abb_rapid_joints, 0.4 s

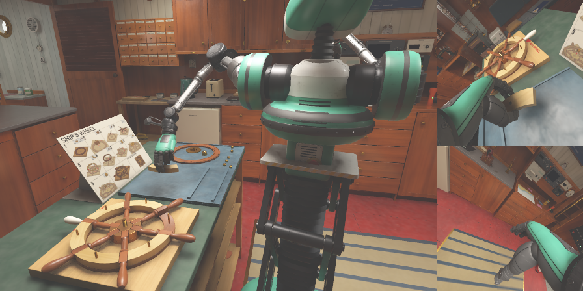R joints 91 0 -47 61 36 -101 41, 596 14 471, 0 0 -100, 100 0 0, 96, tips 15 -12 123, 21 106 124, 4 106 125, -13 107 122, -28 104 102. L joints 117 40 112 117 34 30 -92, -97 555 118, 1 1 -100, 96 27 1, 29, tips 15 -24 124, 24 -69 125, 6 -68 125, -10 -43 56, -22 -42 51. Torso joints 375. Base. Camera -876 -70 558, 85 40 -34, 42 -91 -2
T_ROB_R: MoveAbsJ [91.1,0.1,-46.6,61.5,36.3,-101.2,40.6], vmax, fine, tool0;
T_ROB_R: g_MoveTo 96.0;
T_ROB_R: Set_thumb [14.9,-12.0,123.1];
T_ROB_R: Set_index [21.1,105.6,124.2];
T_ROB_R: Set_middle [3.9,106.3,125.3];
T_ROB_R: Set_ring [-12.6,106.7,121.6];
T_ROB_R: Set_little [-28.2,104.4,102.2];
T_ROB_L: MoveAbsJ [117.1,40.4,112.0,117.0,33.7,29.8,-92.2], vmax, fine, tool0;
T_ROB_L: g_MoveTo 29.3;
T_ROB_L: Set_thumb [15.3,-24.3,124.4];
T_ROB_L: Set_index [23.8,-68.6,125.2];
T_ROB_L: Set_middle [5.8,-68.4,125.4];
T_ROB_L: Set_ring [-10.3,-42.8,55.8];
T_ROB_L: Set_little [-22.1,-41.6,50.7];
Set_torso [374.6];
Set_base [0.0,0.0,0.0];

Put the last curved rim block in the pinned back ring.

T_ROB_R: MoveAbsJ [91.1,0.1,-46.6,61.6,36.3,-101.2,40.6], vmax, fine, tool0;
T_ROB_L: MoveAbsJ [116.3,50.9,105.7,111.8,38.9,48.2,-79.5], vmax, fine, tool0;
T_ROB_L: g_MoveTo 14.6;
T_ROB_L: Set_thumb [16.4,-43.2,119.4];
T_ROB_L: Set_index [22.7,-59.1,122.5];
T_ROB_L: Set_middle [5.5,-58.0,121.7];
T_ROB_L: Set_ring [-10.1,-42.2,56.1];
T_ROB_L: Set_little [-21.6,-41.7,51.0];
